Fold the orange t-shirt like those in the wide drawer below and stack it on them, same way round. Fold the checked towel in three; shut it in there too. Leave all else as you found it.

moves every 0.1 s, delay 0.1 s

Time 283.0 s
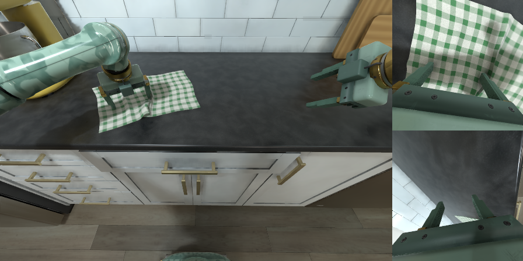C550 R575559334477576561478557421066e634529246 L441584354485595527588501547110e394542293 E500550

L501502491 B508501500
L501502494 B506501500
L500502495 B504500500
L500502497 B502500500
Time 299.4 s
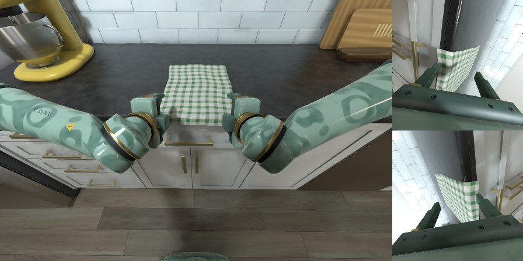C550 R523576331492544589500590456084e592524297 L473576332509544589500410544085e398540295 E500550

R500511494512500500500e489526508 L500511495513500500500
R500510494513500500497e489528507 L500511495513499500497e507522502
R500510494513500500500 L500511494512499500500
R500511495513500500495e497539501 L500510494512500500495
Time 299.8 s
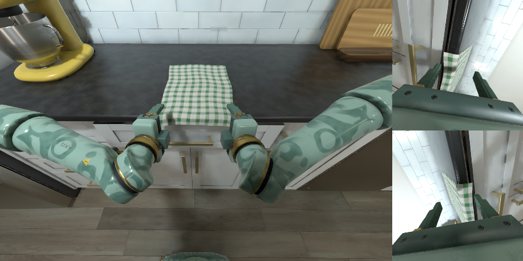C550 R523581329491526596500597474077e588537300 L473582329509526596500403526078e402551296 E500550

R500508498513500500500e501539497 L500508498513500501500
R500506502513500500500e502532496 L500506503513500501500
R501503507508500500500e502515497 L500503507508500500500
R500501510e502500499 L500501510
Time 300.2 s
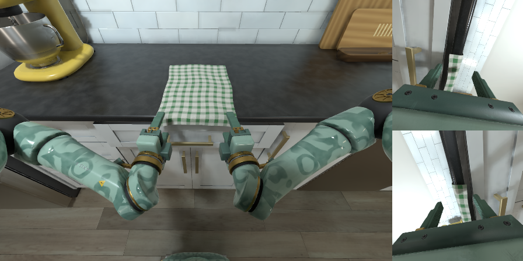C550 R523585330491507599500600493072e588550299 L473585330509507599500400507073e404556296 E500550

R500499511e501494500 L500499511
R500499510e501494501 L500499511
R500500506
R500499502 L500500502
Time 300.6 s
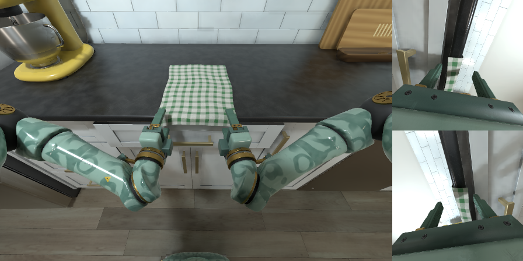C550 R523585334492507599500600493072e589548299 L473585334509507599500400507073e404553297 E500550

hold
hold
R500500499507500500500e501514497 L500500499506500500500
R500500498513500500500e502527494 L499500498513500500500
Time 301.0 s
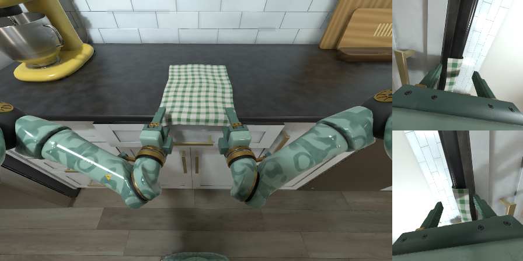C550 R523585334491505599500600494072e589550299 L473585334509506599500400506073e405554297 E500550

R500501497515500500500 L500500497515500500500
R500500497515500500500e500526492 L500500497515500500500
R499500497515500500500e501526491 L500500497516500500500e502522493
R500500496514500500500 L500499497515500500500
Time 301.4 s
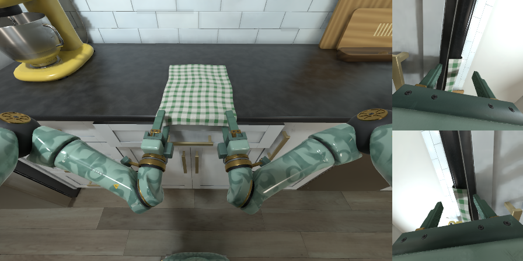C550 R523585333492483598500599517072e589562295 L473585333509483598500401483073e407562295 E500550

R500497497509499500500e501512495 L500497498509500500500
R500493499 L500494499
R500492499501500500500 L500492499
R500492500e504501498 L500492499
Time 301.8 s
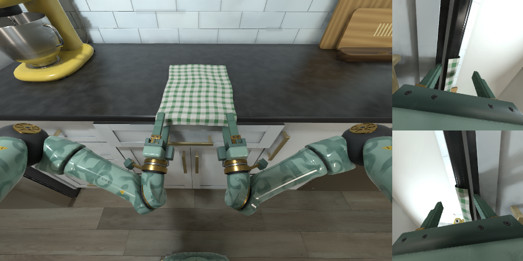C550 R523583333491473596500596527072e590564294 L473584333509472596500404472073e406564294 E500550

R500494500499500500500 L500493499499500500500
R501495499498500500500 L500494499498500500500
R500494498498500500500 L500495499498500500500
R500495498498500500500 L500495499498500500500
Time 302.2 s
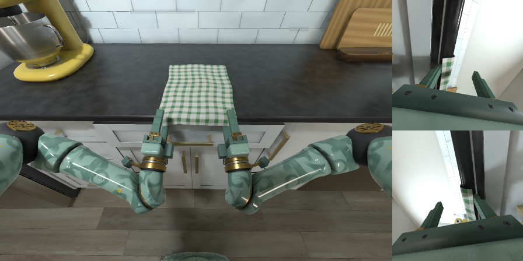C550 R523581332491474596500597526072e591564294 L473581333509474596500403474073e405562295 E500550

R500495499498500500500 L500495499498500500500
R500495499497500500500 L500495499497500500500
R500495499496500500500 L500495498496500500500
R500495499496500500500 L500495498496500500500
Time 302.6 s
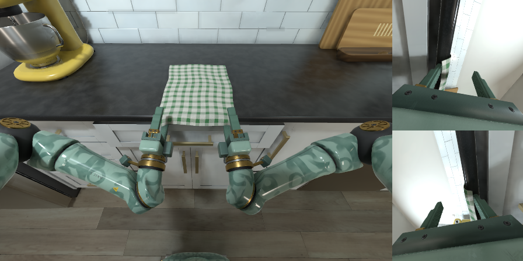C550 R523579332491478597500598522072e593562294 L473579332509478597500402478073e404560295 E500550

R500496499496500500500 L500496499496500500500
R500496498496500500500 L500496499496500500500
R500495498496500500500 L500495498496500500500
R500495499496500500500 L500495498496500500500
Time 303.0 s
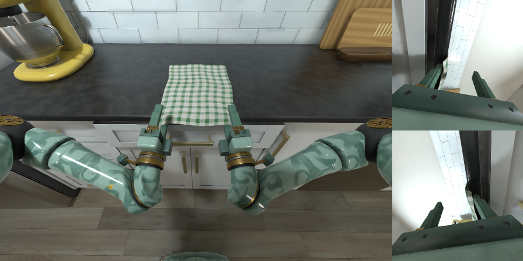C550 R523577332491485598500599515072e594560294 L473577332509485598500401485073e403559295 E500550

R500497499
hold
L500500500500500500500
hold
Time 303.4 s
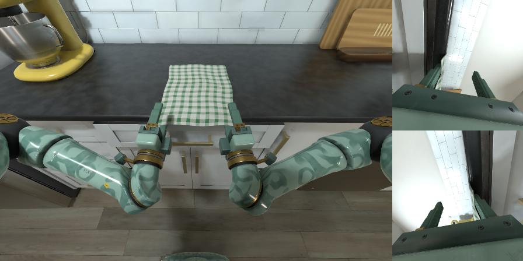C550 R523576331491488599500599512072e594560294 L473576332509488599500401488073e403558295 E500550

R500500500499500500480 L500500500499500500480
R500504502497500500500 L500503501497500500500
R500508503495500500465 L500507502495500500465
R500509502493500500500 L500509502494500500500
R500509501493500500482e500496501 L500510502493500500482
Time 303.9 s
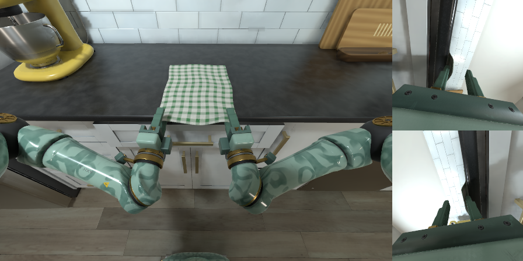C550 R523579332491493599500600507032e595559294 L473579332509493599500400493033e402558295 E500550

R500509501493500500500e499496501 L500509501493500500500
R500509500493500500486e500498500 L500508500493500500486
R500507499494500500500e501499500 L500507499494500500500
R500504500496500500500e501498500 L500505499496500500500
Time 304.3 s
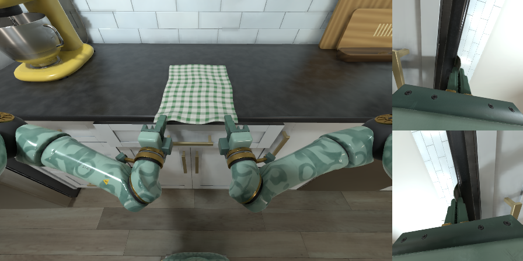C550 R523583333491504600500600496002e595558294 L473583333509504600500400504002e402557295 E500550

R500502500e500499500 L500502500497500500500
R500500499499500500500
L500499499
hold
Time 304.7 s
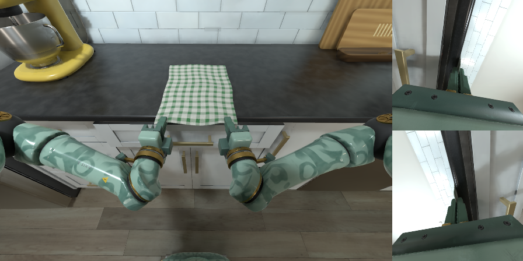C550 R523584333491507599500600493002e595558294 L473584333509507599500400507002e402557295 E500550

hold
hold
R500496498494500500500 L500496498495500500500
R500492496489500500500 L500492495489500500500
